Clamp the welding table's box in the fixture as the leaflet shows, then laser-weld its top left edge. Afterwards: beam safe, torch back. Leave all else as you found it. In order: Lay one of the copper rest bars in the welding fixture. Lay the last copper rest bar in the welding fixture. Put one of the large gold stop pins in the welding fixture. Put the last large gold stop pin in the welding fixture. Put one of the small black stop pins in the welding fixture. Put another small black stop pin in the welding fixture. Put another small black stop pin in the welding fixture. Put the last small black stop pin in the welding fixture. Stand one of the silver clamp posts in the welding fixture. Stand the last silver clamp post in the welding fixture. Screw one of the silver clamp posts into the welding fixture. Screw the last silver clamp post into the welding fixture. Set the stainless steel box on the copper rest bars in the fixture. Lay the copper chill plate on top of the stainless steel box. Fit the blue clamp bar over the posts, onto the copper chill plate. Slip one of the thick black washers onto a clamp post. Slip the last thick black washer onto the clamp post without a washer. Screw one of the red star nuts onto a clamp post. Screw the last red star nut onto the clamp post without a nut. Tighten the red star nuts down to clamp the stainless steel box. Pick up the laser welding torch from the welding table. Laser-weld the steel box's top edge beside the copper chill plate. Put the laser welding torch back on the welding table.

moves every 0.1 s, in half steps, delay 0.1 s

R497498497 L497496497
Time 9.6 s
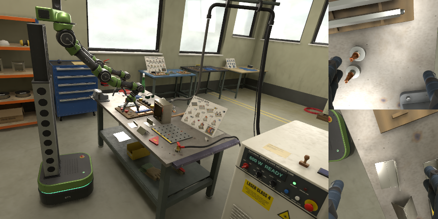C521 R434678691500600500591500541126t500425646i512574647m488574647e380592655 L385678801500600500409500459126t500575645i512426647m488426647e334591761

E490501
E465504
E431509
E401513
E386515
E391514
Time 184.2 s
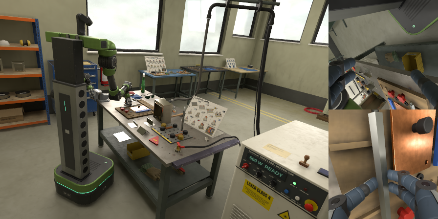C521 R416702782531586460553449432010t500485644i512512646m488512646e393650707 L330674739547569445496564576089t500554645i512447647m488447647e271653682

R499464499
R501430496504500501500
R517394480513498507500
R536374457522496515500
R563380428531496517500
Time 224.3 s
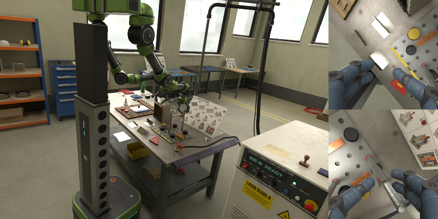C521 R557661666527595511589470534026t500478645i512521647m488521646e503577604 L500641670471596505594529482030t500524646i512477647m488477647e417590643

R501498494498358499500
R501498494498358499500
R502498496500358500500
R504498497500358500500
R503496499500358500500
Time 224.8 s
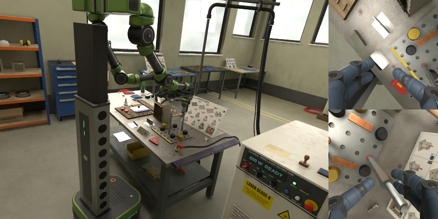C521 R558661666504595529516470594026t500478645i512521647m488521646e503576604 L500641670471596505594529482030t500524646i512477647m488477647e417590643

R504496500499358497500
R502498501499358497500
R503498504499358497500
R500498504501358498500
R500496504501358498500
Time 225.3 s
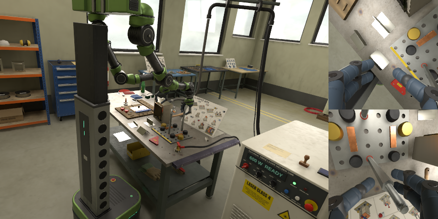C521 R559661666477595519427470562026t500478645i512521647m488521646e504576605 L500641670471596505594529482030t500524646i512477647m488477647e417590643

R500496504501360498500
R500498504501360498500
R497498505501360498500
R497498505501366498500
R498496504502404496500
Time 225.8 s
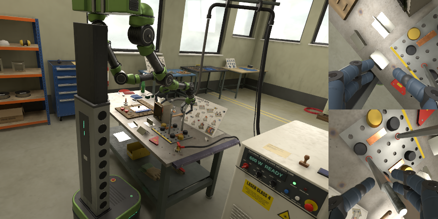C521 R559661667471595491410470470026t500478645i512521647m488521646e504575605 L500641670471596505594529482030t500524646i512477647m488477647e417590643

R497498501501448498500
hold
R496498498
hold
hold
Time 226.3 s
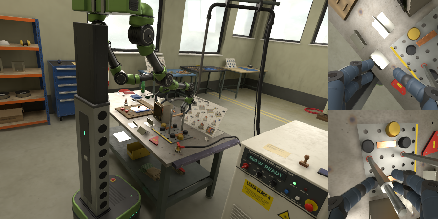C521 R559661667476596482424471443026t500478645i512521647m488521646e504576605 L500641670471596505594529482030t500524646i512477647m488477647e417590643

hold
hold
R496496498
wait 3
Rt500504500i500495500m500496500
R496498498500502500500t500505500i500494500
Rt500505500i500494500m500496500
Rt500505500i500494500m500496500
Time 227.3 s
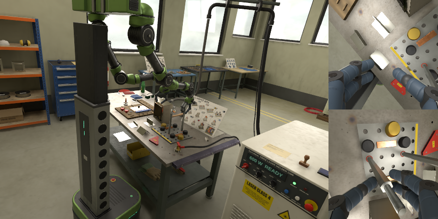C521 R559660667476596483423470443018t500482645i512516647m488517646e504576605 L500641670471596505594529482030t500524646i512477647m488477647e417590643

R496498498500502500500t500505500i500494500m500496500
R496498498500504500500t500499500i500494500m500496500
R497498496500510500500i500499499m500496500
R497498496500524500500m500495500
R498498495500560500500m500495500
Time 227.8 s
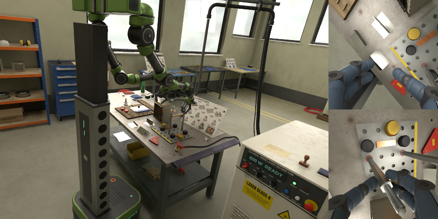C521 R559661667475596484420470448014t500482646i512512647m488512647e504576605 L500641670471596505594529482030t500524646i512477647m488477647e417590643

R499498493500598500500t500508497i500494498m500496498
R500498491498626499500t500521491i500484494m500487494
R499498490498638499500t500530484i500477489m500478488
R498496492498642499500t500529483i500478489m500474486
R495496493499642497500t500528484i500481490m500472485
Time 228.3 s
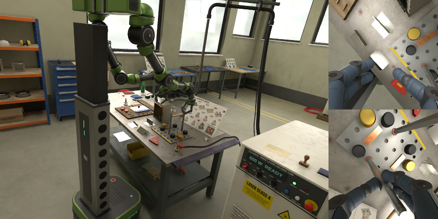C521 R559661666471595508408470524000t500488643i512497641m488513647e503576604 L500641670471596505594529482030t500524646i512477647m488477647e417590643

R492494493498642499500i500495498m500469483
R491494495498642499500i500497499m500468482
R493494496499642502500i500497499
R492494498499642502500
R492494498499642502500
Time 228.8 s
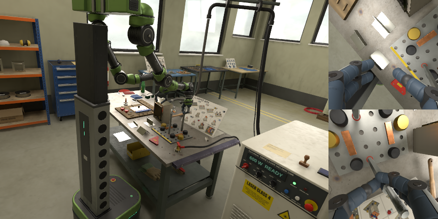C521 R557661666492595529473470592000t500489643i512497641m488514647e502577603 L500641670471596505594529482030t500524646i512477647m488477647e417590643

R494494499499642502500
R494494499499642502500
R496494500499642502500i500497499m500467481
R496494500499642502500
R497494501502644501500
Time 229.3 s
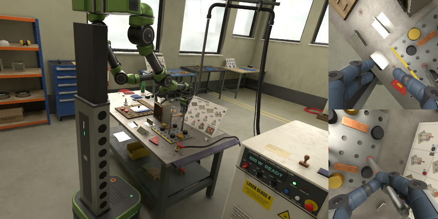C521 R557661667520596521564471571000t500489643i512497641m488514647e502577604 L500641670471596505594529482030t500524646i512477647m488477647e417590643

R497494501502644501500
R497494501502644501500
R500494500502644501500t500525486i500498500m500466480
R501494498502644501500
R501494498504644502500
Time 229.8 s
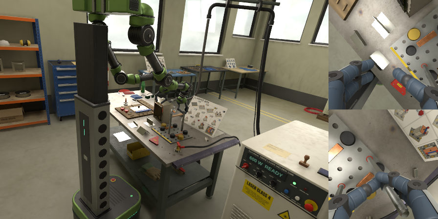C521 R557661668529595493593470481000t500489643i512497642m488513647e503576605 L500641670471596505594529482030t500524646i512477647m488477647e417590643

R502496496504644502500
R502496496502642501500t500527484i500489492m500473486
R501496494502642501500
R501496494503642499500
R499496493501644498500
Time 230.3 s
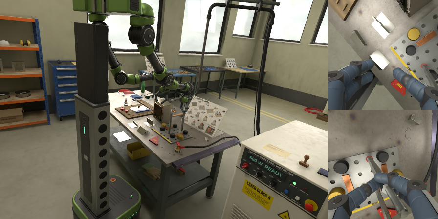C521 R558661668509596472532470410000t500488643i512495640m488513647e504575605 L500641670471596505594529481030t500524646i512477647m488477647e417590643

R499496493501644498500
R499496493501636498500
R497496494501596498500
R494494494501552498500
hold
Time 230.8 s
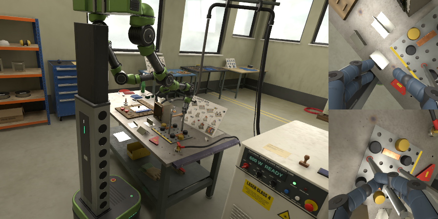C521 R559661668485596475455471416000t500488643i512495640m488513647e504576604 L500641669471596505594529481030t500524646i512477647m488477647e417590643

Ri500492495
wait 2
Rt500514493i500496497m500486494
R492496498498496499500t500501500i500499500m500499500
Rt500499500i500501500m500501500
R491496500500494500500t500498500i500503500m500503500
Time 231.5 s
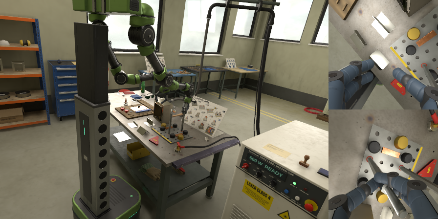C521 R559661667486596474454471416002t500486644i512495640m488514647e504576605 L500641669471596505594529482030t500524646i512477647m488477647e417590643

R491496500500490500500t500498499i500505500m500504499
R491498500500476500500t500493500i500516503m500507499
R490498501500440500500t500491501i500525506
R487498502500400500500t500490502i500529507
R486496501501372498500t500497501i500526505m500501500
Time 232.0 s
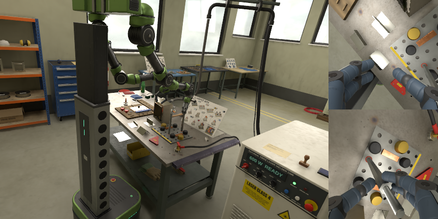C521 R558661667493595471479470407026t500476645i512516645m488521646e503576605 L500641669471596505594529482030t500524646i512477647m488477647e417590643

R488496500503360499500t500502500i500509502
R491498500503358499500t500504500i500498500
R493498496502358501500i500493500
R494498494502358501500
R492498493499358502500
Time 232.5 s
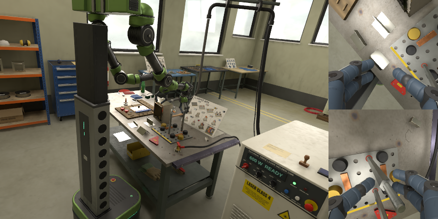C521 R557661667522596480569470434026t500478645i512522646m488521646e503577604 L500641670471596505594529482030t500524646i512477647m488477647e417590643

R492498493499358502500
R495498493500358500500
R498496492500358500500
R498498492500358500500
R499498493499358502500
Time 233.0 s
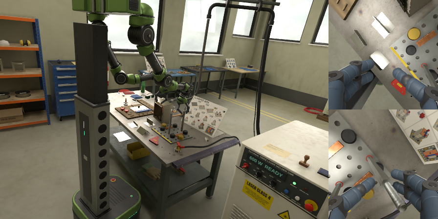C521 R557661666529595508592470525026t500478645i512521646m488521646e502577603 L500641670471596505594529482030t500524646i512477647m488477647e417590643

R499498493497358501500
R501496494498360499500
R503496495498360499500
R502498496500358500500
R504498497500358500500
